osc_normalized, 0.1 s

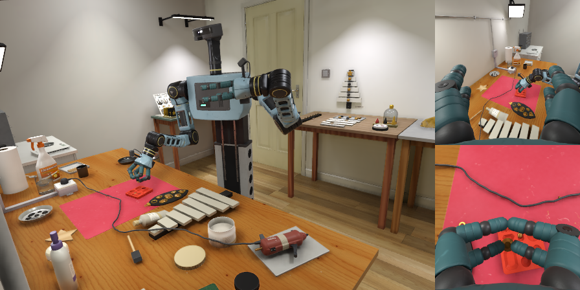R 513 -223 81, 62 -19 -76, -30 -95 0, 0, tips 19 -7 108, 19 7 108, -19 12 109, -19 -12 109. L 529 228 481, 13 -99 -7, -99 -12 -3, 112, tips 19 66 131, 19 -66 131, -19 -66 131, -19 66 131. Base. Camera 1319 653 568, -84 -45 -29, -45 89 -7

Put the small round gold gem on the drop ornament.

[0.042, 0.132, -0.027, 0.001, 0.001, 0.028, 1.00, 0.000, 0.000, 0.000, 0.000, 0.000, 0.000, 0.000, 0.000, 0.000, 0.000, 0.000, 0.000, 0.000, 0.000, 0.000, 0.000, 0.000, 0.000, -1.00, 0.000, 0.000, 0.000, 0.000, 0.000, 0.000, 0.000, 0.000, 0.000, 0.000, 0.000, 0.000, 0.000, 0.000, 0.000]
